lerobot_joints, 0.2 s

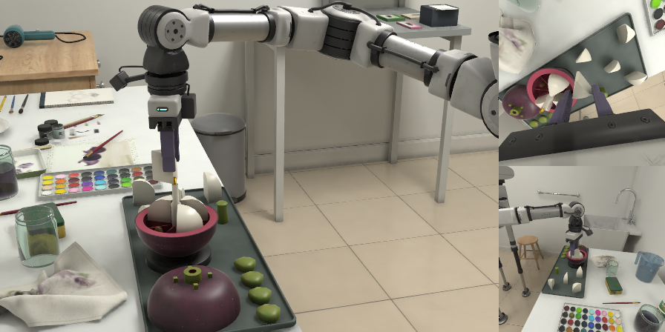R joints 49 101 -85 84 100 -96 40, 806 -62 148, 0 0 -100, -7 -100 0, 37. Torso joints 525. Camera 694 1032 568, -2 -93 -37, -100 2 -1
{"j1.pos": 49.2, "j2.pos": 100.8, "j3.pos": -84.7, "j4.pos": 84.4, "j5.pos": 100.1, "j6.pos": -96.4, "j7.pos": 40.0, "grip.pos": 34, "t1.pos": 525.2}

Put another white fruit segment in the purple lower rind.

{"j1.pos": 46.8, "j2.pos": 102.5, "j3.pos": -84.9, "j4.pos": 82.6, "j5.pos": 101.9, "j6.pos": -96.5, "j7.pos": 66.0, "grip.pos": 29, "t1.pos": 525.2}
